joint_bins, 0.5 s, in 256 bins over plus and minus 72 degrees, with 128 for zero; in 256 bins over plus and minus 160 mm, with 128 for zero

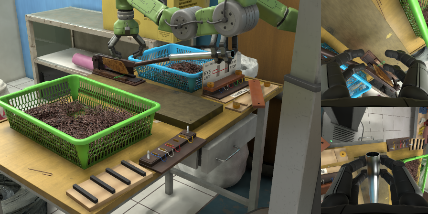R joints -50 -35 79 76 150 149 75, 209 138 206, -33 34 -88, -23 88 42, 0, tips 18 -10 146, 18 3 144, -18 5 144, -18 -7 145. L joints 17 1 62 48 57 -145 -73, 528 336 160, 0 1 -100, 41 91 0, 42, tips 18 29 131, 18 -29 131, -18 -29 131, -18 29 131. Torso joints 730. Base. Camera -819 983 621, 79 -46 -41, -51 -86 -1

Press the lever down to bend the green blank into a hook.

121 127 119 133 126 116 135 0 128 119 133 128 142 134 128 142 134 128 115 135 115 94 177 106 139 121 204 84 128 128 128 128 128 128 128 128 128 128 128 128 128 128 128 128
